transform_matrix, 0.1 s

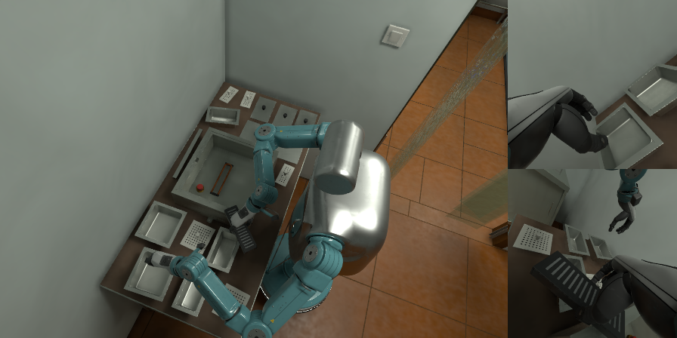R 346 107 169, 0 0 -100, 75 66 0, 33, tips 15 13 124, 15 79 125, 6 45 63. L 576 337 208, 21 0 -98, -98 0 -21, 41, tips 15 -19 124, 21 -75 126, 4 -75 125. Base. Camera 256 574 1426, 7 -51 -86, -96 -26 7
right matrix: -0.661 0.751 -0.001 0.346 0.751 0.661 -0.001 0.107 0.000 -0.001 -1.000 0.169; gripper: 0.033; thumb: 0.015 0.013 0.124; index: 0.015 0.079 0.125; middle: 0.006 0.045 0.063
left matrix: 0.001 -0.979 0.205 0.576 -1.000 -0.001 0.000 0.337 0.000 -0.205 -0.979 0.208; gripper: 0.041; thumb: 0.015 -0.019 0.124; index: 0.021 -0.075 0.126; middle: 0.004 -0.075 0.125
base: 0.000 0.000 0.000

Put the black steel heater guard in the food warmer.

right matrix: -0.661 0.751 0.000 0.346 0.751 0.661 0.000 0.107 0.000 0.000 -1.000 0.170; gripper: 0.018; thumb: 0.016 0.030 0.122; index: 0.017 0.062 0.123
left matrix: 0.001 -0.979 0.204 0.576 -1.000 -0.001 0.002 0.337 -0.002 -0.204 -0.979 0.208; index: 0.021 -0.074 0.125
base: 0.011 -0.009 0.077
